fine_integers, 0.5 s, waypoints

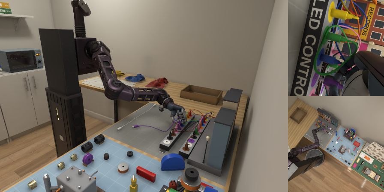R 117 -709 58, -68 -52 -52, 58 -81 6, 2, tips 15 29 90, 16 47 92, 5 38 52, -9 36 47, -18 35 42. Base. Camera -612 -1045 490, 74 58 -35, 63 -78 3
11729,-70881,5792,23666,7151,-12964,156,1502,2854,9032,1610,4748,9174,532,3792,5211,-889,3585,4691,-1845,3500,4248,0,0,0

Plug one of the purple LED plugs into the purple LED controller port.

11756,-70861,5182,23159,6981,-13537,0,1602,3955,8532,1805,3749,8574,531,3797,5296,-907,3603,4678,-1789,3501,4335,-38,-4,-2
